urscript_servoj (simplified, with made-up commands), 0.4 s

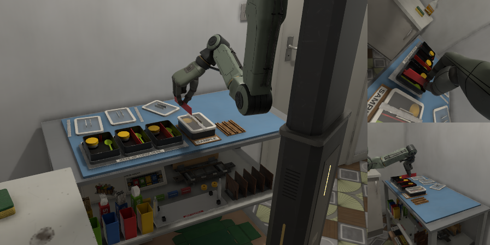R joints 36 -4 114 42 -100 -89, 450 -99 1000, 21 -6 -98, 49 87 5, 0, tips 19 47 148, 22 64 150, 8 54 76, -14 52 68. Torso joints 831. Base. Camera -414 986 1599, 55 -70 -45, -78 -62 1
servoj([0.6252, -0.0659, 1.9967, 0.7264, -1.7459, -1.5496])
rq_move(255)
set_thumb([0.019, 0.047, 0.148])
set_index([0.022, 0.064, 0.150])
set_middle([0.008, 0.054, 0.076])
set_ring([-0.014, 0.052, 0.068])
set_torso([0.831])
set_base([0.000, 0.000, 0.0000])

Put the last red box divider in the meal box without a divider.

servoj([0.3659, -0.0585, 2.0722, 0.6826, -1.6196, -1.3015])
set_thumb([0.020, 0.054, 0.146])
set_index([0.023, 0.056, 0.147])
